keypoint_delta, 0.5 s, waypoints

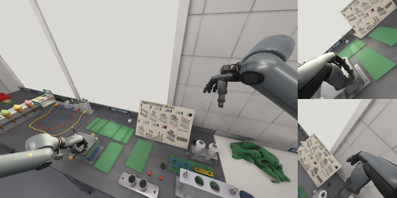R 293 238 381, 0 100 0, 4 0 100, 96, tips 17 -13 122, 29 106 123, 6 107 125, -18 107 121. L -404 583 331, -1 100 -1, -37 -1 -93, 2, tips 18 -34 123, 25 -61 124, 6 -44 67, -13 -40 59. Base. Camera 720, 0 55 84, 100 0 0

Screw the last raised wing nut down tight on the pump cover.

R500500500 L500501500492500500507501501t498502500i500499499m500500504r500499503 B500500500
